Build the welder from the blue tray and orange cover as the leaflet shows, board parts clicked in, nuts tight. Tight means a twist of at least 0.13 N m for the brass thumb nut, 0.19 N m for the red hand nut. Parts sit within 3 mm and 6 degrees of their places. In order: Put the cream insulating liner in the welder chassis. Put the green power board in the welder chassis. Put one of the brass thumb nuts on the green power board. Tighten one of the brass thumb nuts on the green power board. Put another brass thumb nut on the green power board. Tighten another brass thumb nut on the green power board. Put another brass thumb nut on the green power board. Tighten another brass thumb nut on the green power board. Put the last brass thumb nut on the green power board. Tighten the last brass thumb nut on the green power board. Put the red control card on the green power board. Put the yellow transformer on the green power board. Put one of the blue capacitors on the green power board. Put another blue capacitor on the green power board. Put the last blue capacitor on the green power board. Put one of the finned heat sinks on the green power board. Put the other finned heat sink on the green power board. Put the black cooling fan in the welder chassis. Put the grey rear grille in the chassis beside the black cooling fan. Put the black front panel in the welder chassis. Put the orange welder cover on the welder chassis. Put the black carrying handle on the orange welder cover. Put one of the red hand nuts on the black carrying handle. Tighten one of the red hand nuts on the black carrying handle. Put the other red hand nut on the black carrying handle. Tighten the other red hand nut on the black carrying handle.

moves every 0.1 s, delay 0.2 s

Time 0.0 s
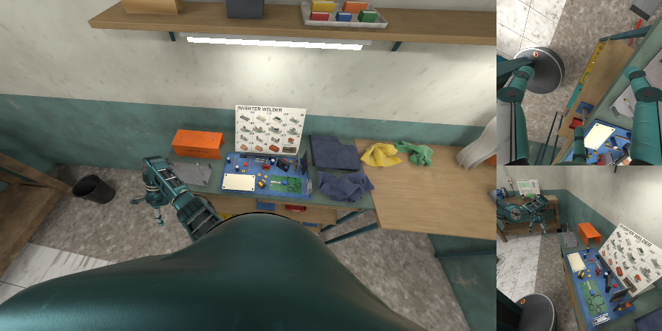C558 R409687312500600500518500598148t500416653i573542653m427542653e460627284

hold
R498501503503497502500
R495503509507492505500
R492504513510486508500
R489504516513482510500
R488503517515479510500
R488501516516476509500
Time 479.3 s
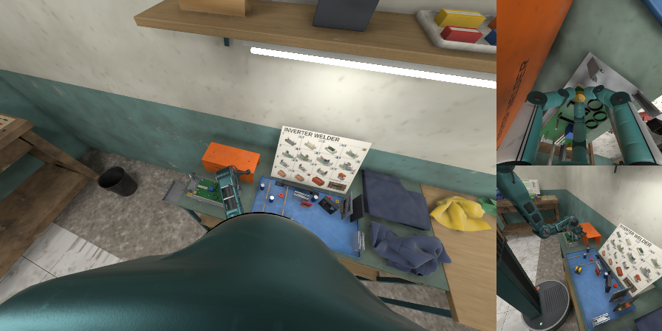C558 R474707345491599495485494401017t500484651i515508652m484509652e496646266

R500500499501518501500t500510496i487493494m513492493
R500500499500532500500
R500499499501524500500
R500499499502510499500t500507497i489494494
Rt500506497i490494494m512493494
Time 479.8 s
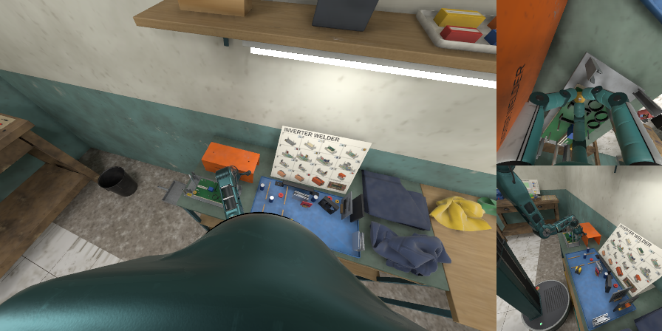C558 R474707344490599497470493405013t500487651i512507651m486508652e495646266

Rt500505497i491495495m510494495
Rt500504498i494497497m507496497
R499499500501499500500t500501499i498499499m503499499
R499499500501495500500t500499500i501500500m499500500
R499500499501480501500t500499500
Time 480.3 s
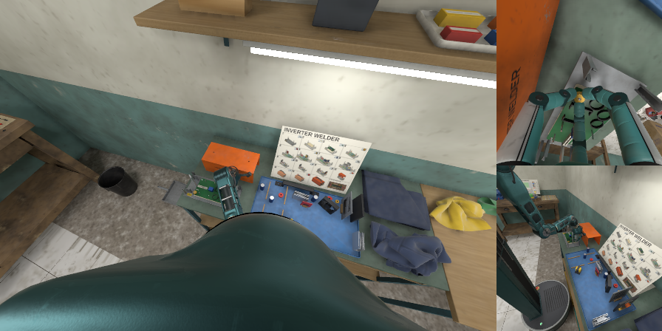C558 R474707344490599497466494406014t500486651i513507652m485508652e495646267

R500500500501468501500m502499499
R501500500501477500500t500505498i493496497m507496497
R501500499502496501500t500509496i488493494m512493494
R500500499501518501500
R500500499501532500500t500504498i494496497m507496497
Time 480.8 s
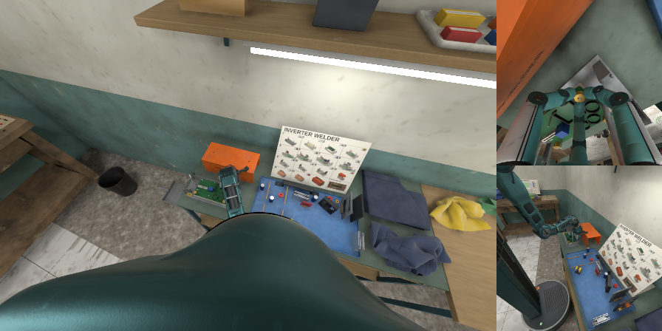C558 R474707345492599494498494400015t500485651i514508652m486508652e496646267

R500500499501523500500t500501500i498499499m502499499
R500500499501505500500t500499500i501501500m499500500
R500500499501483500500t500498500i501501500m499501500
R500500500501468500500t500499501i499499500m501499500
R501500500502477500500t500504499i494497498m505497498
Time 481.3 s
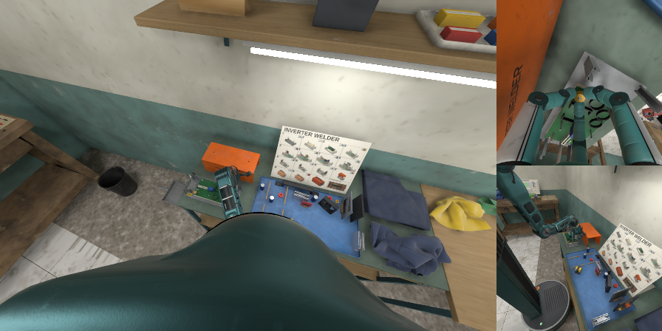C558 R474707345490599497472494404016t500485652i514508652m485508652e495646267

R501500499502496500500t500508497i489494495m510494495
R500500499501518500500t500508496i488493494m511493494
R500500499500532500500t500505497i492496496m508495496
R500499499501523500500t500501500i498499499m503498499
R500499499502505500500t500499500i501501500m499500500
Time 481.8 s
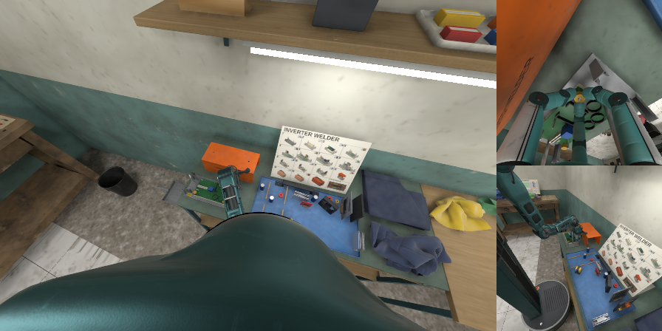C558 R474707345491599495486494401013t500486651i513507652m486508652e495646266

R499499499501482500500t500498500i502501500m498501500
R500500500501468500500t500499500i500500501m501500500
R501500500502477500500i498499500
R501500499502495500500t500504499i493496497m506496498
R501500499501518500500t500508496i489493493m511494494
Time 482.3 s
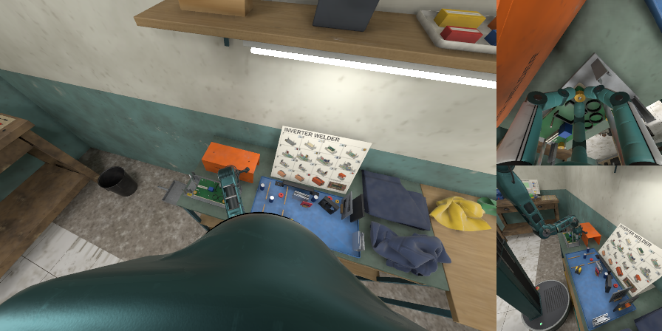C558 R474707345491599494492494401018t500484652i515509652m485509652e496646267

R500500499500532501500t500506497i491495495m509495495
R499500499501523500500t500503498i495497497m507496496
R499499499502505499500t500498501i500500499m501499499
R500499499502483500500t500495502i504502501m498501501
R500499500501468500500t500498501i499500500m501500500
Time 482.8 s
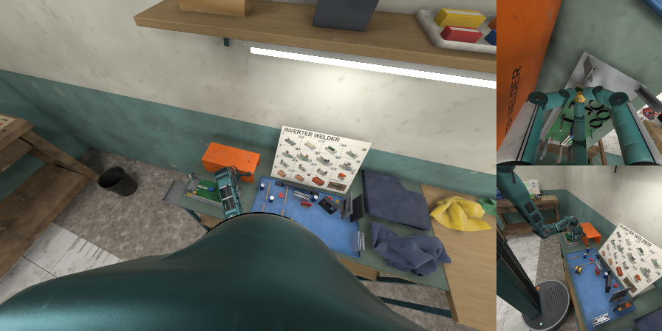C558 R474707344490599497468494405014t500486651i513508652m486508652e495646266

R501500500501477500500t500503499i494497498m505497498
R501500499502496501500t500508497i489494495m510494495
R501500499501518501500t500510496i486492493m513492493
R500500499501531500500t500505498i492495496m508495496
R500499499502523499500t500501499i498499499m503498499
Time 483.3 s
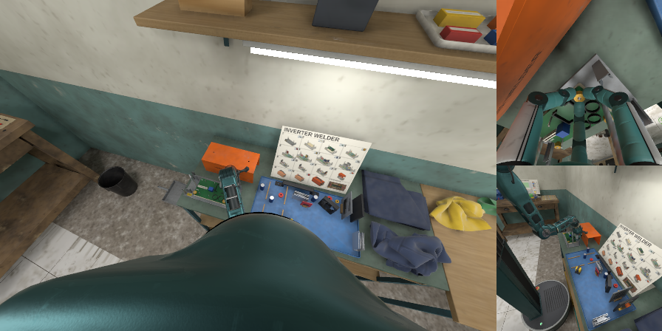C558 R474707345490599495492494400014t500485652i513507652m486508652e496646266

R500499499502505499500t500498500i502501500m499500500
R500500500501482500500t500498500i502501500m499501500
R500500500501468500500t500500501i499499499m502499499
R501500500502477500500t500504499i493496497m507496497
R501500500502496501500t500509496i488493494m512493494
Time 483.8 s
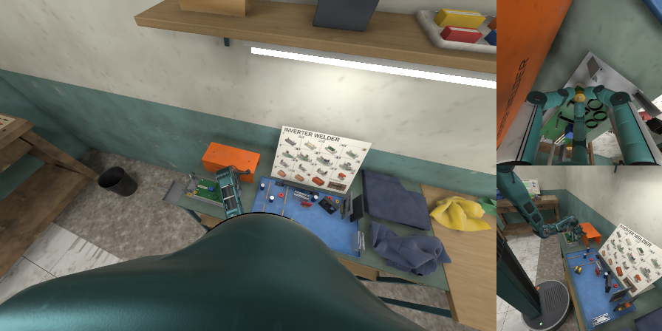C558 R474707345491599495485493401017t500484652i515509652m485508652e496646267

R501500499501518501500m512493494
R500500499501532500500t500504498i494496497m507496496
R500499499501523499500t500501500i498499499m502499499
R500499499502505499500t500498501i501501500m499500500
R500500499501482500500t500498500i502501500m499501500
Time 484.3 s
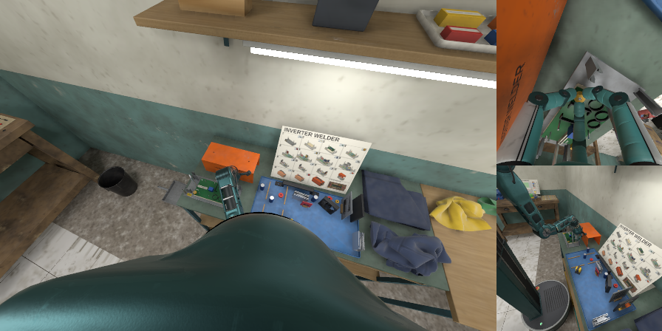C558 R474707344490599497469494405013t500486651i513508651m486508652e495646266

R500500500501468500500t500499500i499500500m501499499
R501500500502477500500t500504499i495497498m506497498
R501500499502495501500t500508497i490494495m510494495
R501500499501518501500t500510496i487492493m513492493
R501500499500532500500t500507497i491495495m510494495
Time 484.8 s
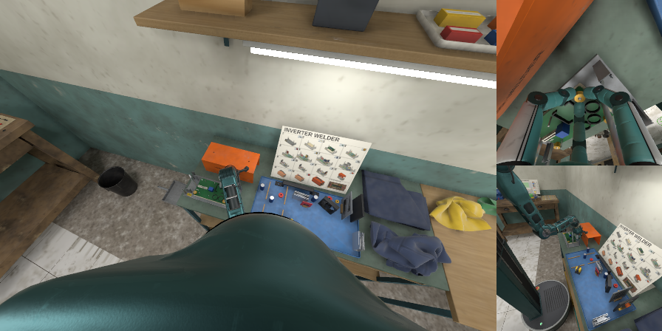C558 R474707345491599495498494400016t500484652i514508652m486508652e496646266

R500499499501523500500t500502499i498499499m503498498
R500499499502505499500t500498500i502501500m499500500
R500500499501482499500t500497500i502501500m499501500
R500500499501468500500t500499500i500500501m502499499
R501500500501477500500t500505499i494496498m507496497
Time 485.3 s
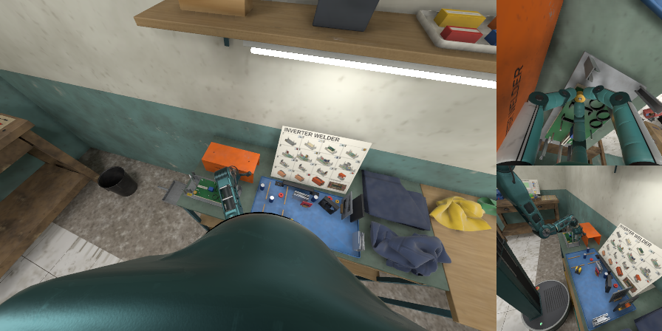C558 R474707345490599497472494404016t500485651i514508651m485509652e495646266

R501500499501495501500t500509497i489493495m512493494
R501500499501518501500t500510496i488493493m513492493
R501500499501532500500t500508496i490494494m512493494
R500499499501524500500m513493493
hold
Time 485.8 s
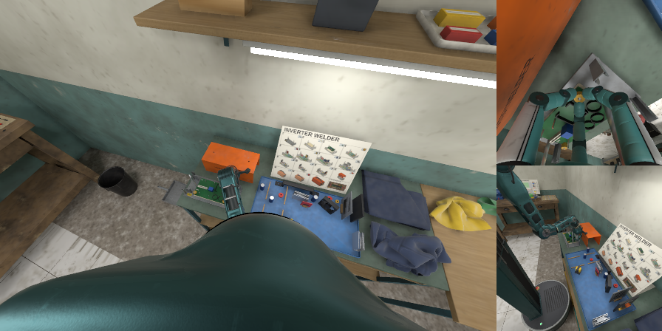C558 R474707345490599496480494402013t500486651i512507651m486508652e496646266

R500499499502502499500t500508496
hold
hold
R500499499501499500500t500506497i492496496m510494495
R500499499501495500500t500502499i497499499m503498499
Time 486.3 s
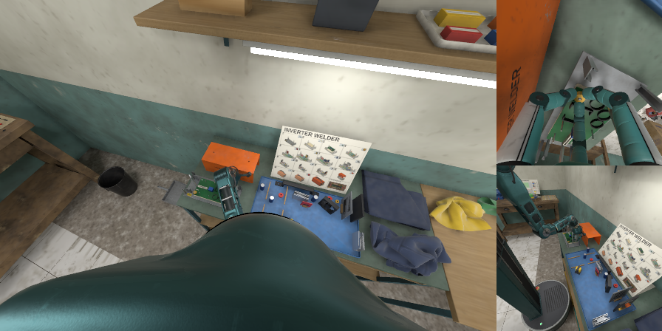C558 R474707344490599498466495406013t500487651i513507651m486508652e495646266

R500500499501481500500t500499500i501500500m499500500
R500500500501468500500t500499500i501501500m499501500
R501499500501476501500t500499500i501501500m498501500
hold
hold
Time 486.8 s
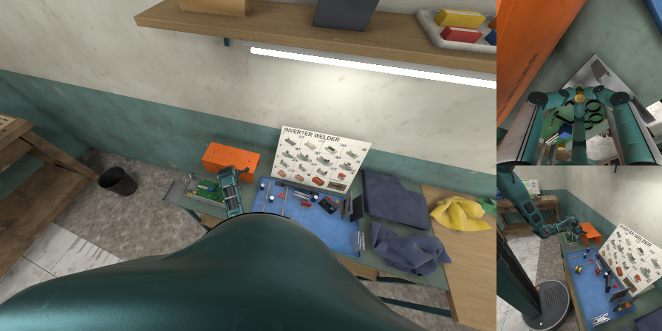C558 R474707345492600494496494400017t500485652i515508652m485509652e496646267

Ri499500500
hold
hold
R499501499502497499500t500499500
R499501498504496498500t500501501i499500501m502499501
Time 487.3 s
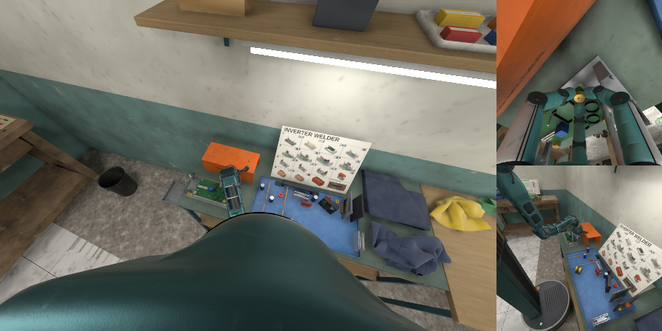C558 R474707345491599495499495400017t500484652i514508652m484509652e496646266

Rt500503501i497498501m504498500
R499501497501499499500
Rt500505500i500500499m500500499
Rt500506496i491495495m509495495
Rt500519489i476486483m525486484
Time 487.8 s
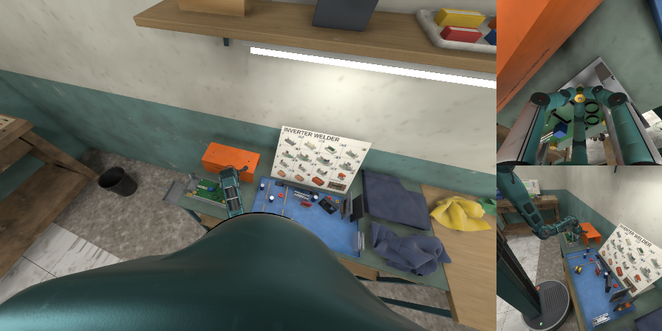C558 R474707345493600496504497400015t500486653i514508653m485509653e496647265

Rt500529479i464479469m537479470
Rt500531477i462478464m539478465
R500500497502502500500i462478465
R500500497502508500500t500530479
R500500497501515500500
R499500497501518499500
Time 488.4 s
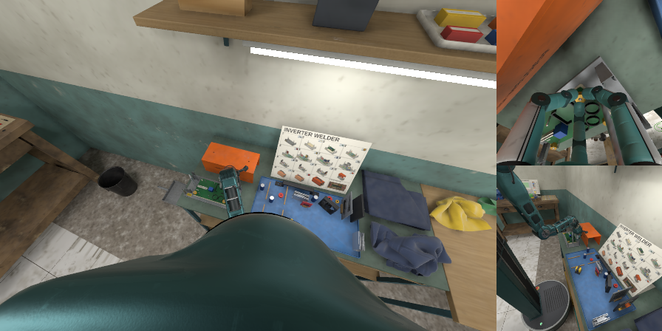C558 R474707344492600497501497400010t500489651i512507651m487508652e496647265

R499499498502518498500
R499499498503512499500
hold
hold
R500499499500500500500
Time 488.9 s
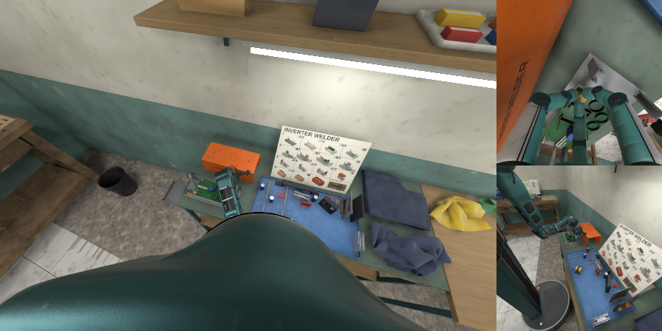C558 R474707344492600498476496403010t500489651i512507651m487508652e495646265

hold
hold
hold
R500500499500500500500
hold
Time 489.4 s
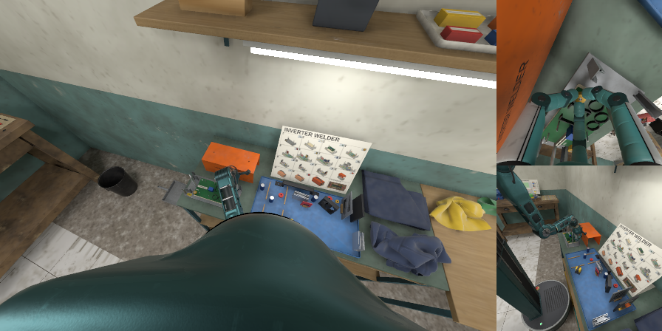C558 R474707345492600497477495403010t500489651i512507651m487508652e495646266

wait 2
Rt500528481i463480468m537479468
Rt500514492i480489487m520489487
Rt500499500i499500500m501500500
Ri501500500m499500500
Rt500499500i501501500m499501500
R500500500t500499499i501501499m499501499
Rt500498499i502501499m498501499
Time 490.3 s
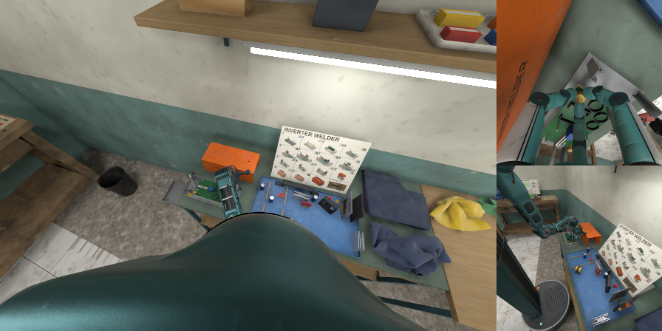C558 R474707345492600497477495403015t500487652i514508652m485509652e495646267

hold
Rm498501500
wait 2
R499500499503485500500
R499500498504473500500
R501500498502480500500m499500501
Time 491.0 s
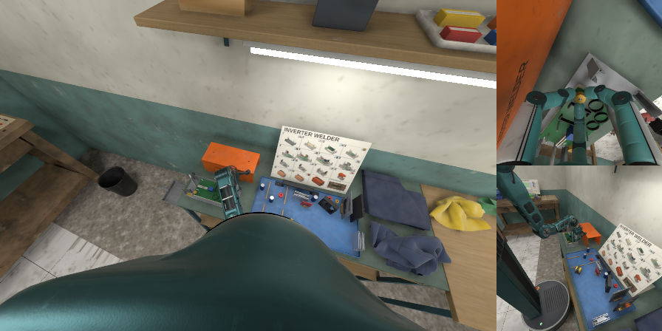C558 R474707345492600497477495403019t500484651i516509651m483510651e495646267

hold
R501500498502498501500m501499500
Rt500497501i500500501m501499500
Ri501500501
hold
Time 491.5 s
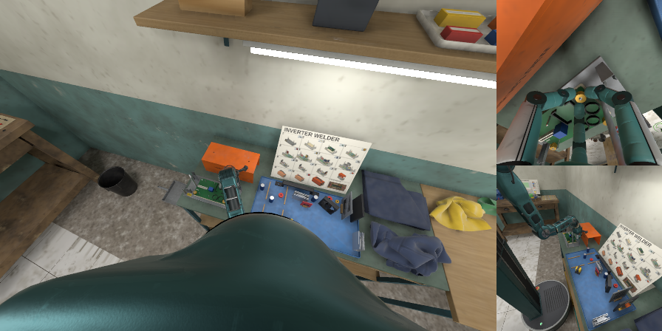C558 R474707345493600497503497400020t500484651i516509651m482510652e496647265

Rt500498501
Rm499500500
R501500498501501500500t500501501i498499501m501499501
R502500497500503501500t500501500i498499500m501499500
R502500496498508502500t500505498i494496497m506496497
R502500496499522502500t500502500i498499500m503498500
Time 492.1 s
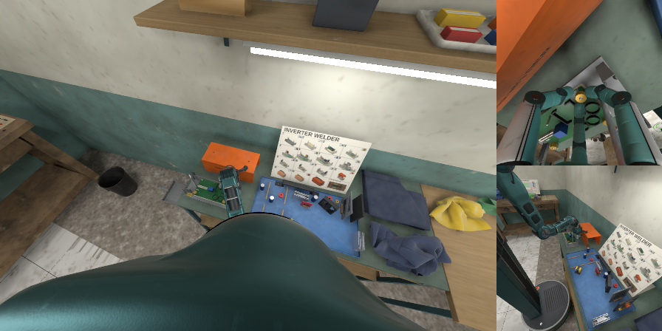C558 R474707345493600497503497400022t500481652i517510652m483510652e496647265

R501500497501533501500t500501500i498499500m501499500
R500500498501524500500t500499500i501500500
R499500498502505499500t500498500i502501500m500500499
R499500498502483498500t500497501i503502501m499501500
R500501498502469499500t500501501i500500501m500500501
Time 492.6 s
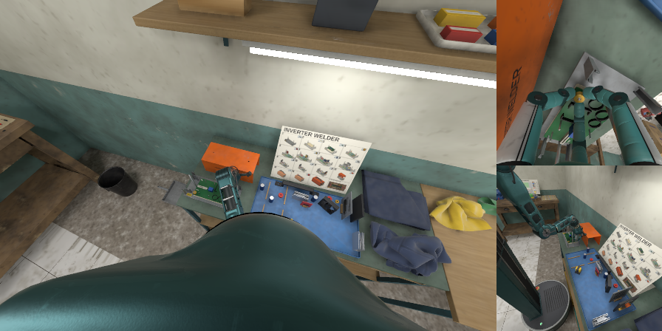C558 R474707344488599496468493405017t500484652i513508652m484509653e495646266

R502501498502477500500t500502500i497498499m504498499
R502500498502495500500t500507497i491495496m509495496
R501500498502518500500t500510495i486492492m514492492
R500500498501532500500t500497500i504503501m497502500
R499500498502523500500t500495501i507504501
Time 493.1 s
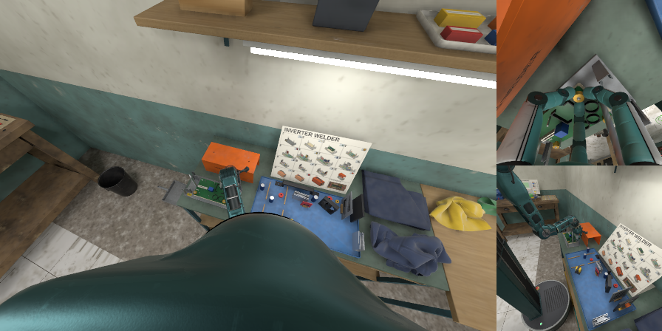C558 R474707344491599494498494400016t500483653i514508652m485508652e496646266

R499499499503505499500t500494502i507504502m497502501
R500500498502483499500t500497501
R501500498502469499500t500503500i498499500m501499500
R502500499502477500500t500504499i497498499m502499499
R502501499502496500500t500507497i492495496m508496496
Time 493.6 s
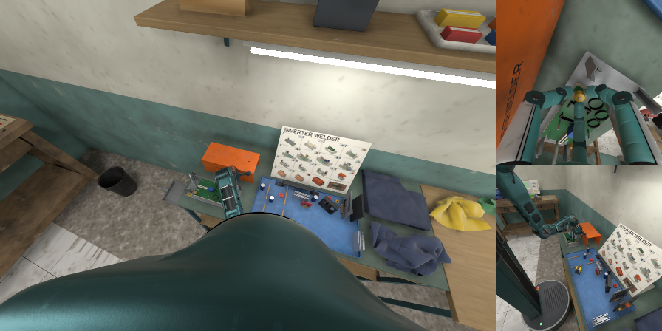C558 R474707344490599496479494402023t500479653i518510653m484509652e496646266

R501501498501518500500t500509496i488493494m512493494
R500500498501532500500t500497501i502501501m498501501
R499500499502523500500t500495501i506503502
R499500498502505499500t500494502i506504503m497502501
R500500498502483499500t500497501m498501501
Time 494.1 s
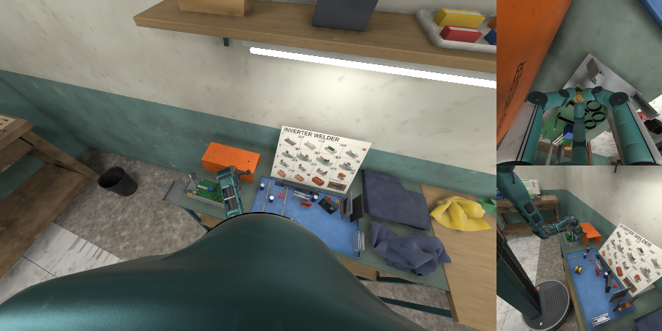C558 R474707344490599495480493402014t500485651i512507650m485509652e495646266

R500500499502468499500t500503500i499499500m502499500
R502500498502477500500t500503499i497498498m503498499
R502500498502496501500t500507497i491495496m508495496
R501500498501518500500t500509496i487493494m512493494
R500500498501532500500t500509496i488493494m513492493
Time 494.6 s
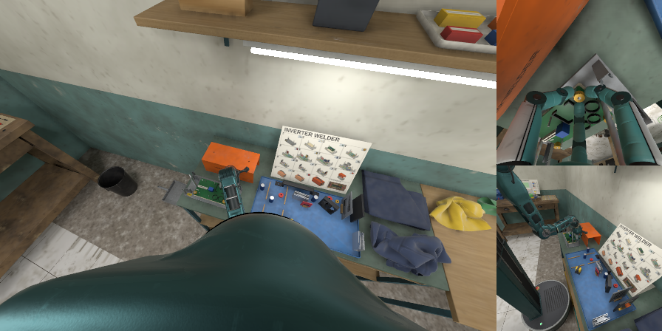C558 R474707344491599494496494400021t500481653i517510653m484509653e496646266

R499500499502523500500t500505498i494496497m510494495
R499500499502505499500t500499500i501500500m503498498
R499500499502483499500t500495501i505503502m498501500
R500500499502469499500t500499501i501501501m501499500
R501500499503477500500t500504499i495497498m506496497
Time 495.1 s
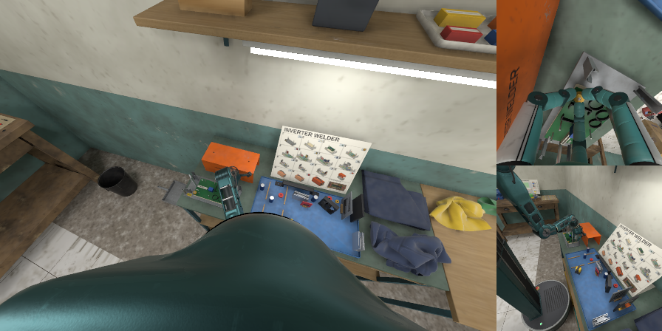C558 R474707344489599496469493405014t500485651i512507651m485508652e495646266

R501500499502495500500t500509496i489493494m512493494
R501500499501518500500t500510495i488493493m513493493
R501500499501532500500t500509496i489494494
R500500499502524500500t500508497
R500499499503510499500t500507497m513492493
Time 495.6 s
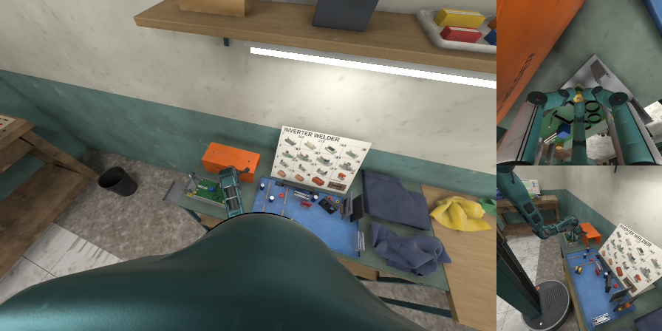C558 R474707344490599495487493401013t500485651i512507650m486508651e496646266

hold
hold
R500500499500500500500
hold
hold
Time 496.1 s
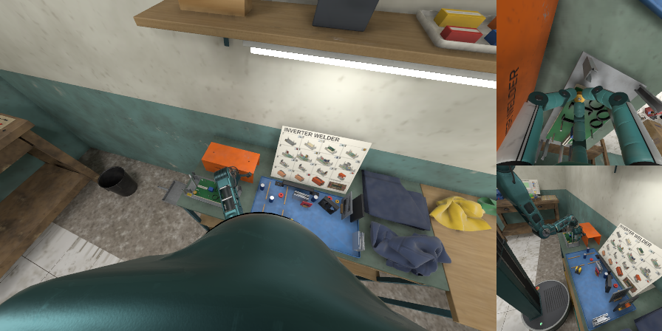C558 R474707344490599497466494406013t500486651i512507651m486508652e495646266

hold
R500500500500500500500
Ri489495495
Ri489495495
Ri489495495
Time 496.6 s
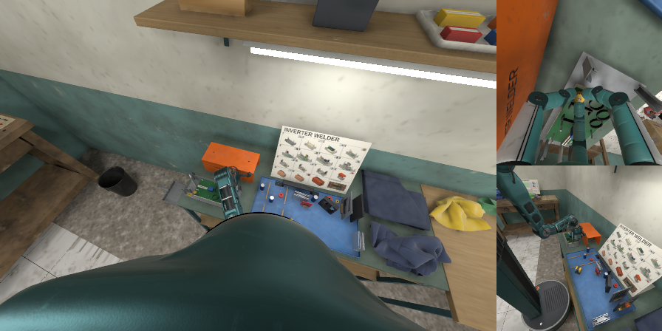C558 R474707344490599496466493406013t500486651i512507651m486508652e495646267

Ri490496495
R500500499501500500500t500503499i495498498m506496497
R500500498502499500500t500499500i499500500m500500501
R499500498502488500500i501500500m499501500
R499500499501471500500t500499500i501501500
R501500499502471500500
